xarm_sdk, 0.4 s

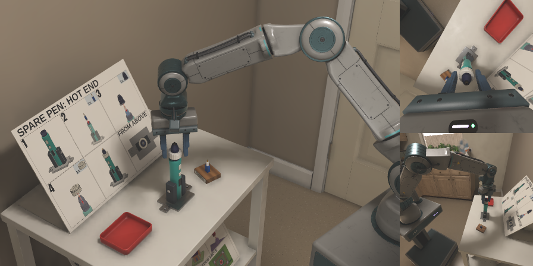R 553 323 163, 0 0 -100, 53 85 0, 43. Camera -438 1085 1151, 61 -52 -60, -65 -76 0
arm.set_servo_cartesian([553.2, 322.6, 163.4, -179.8, -0.1, 148.1])
arm.set_gripper_position(334)

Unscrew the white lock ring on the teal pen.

arm.set_servo_cartesian([553.4, 323.2, 163.5, -180.3, 0.1, 92.6])
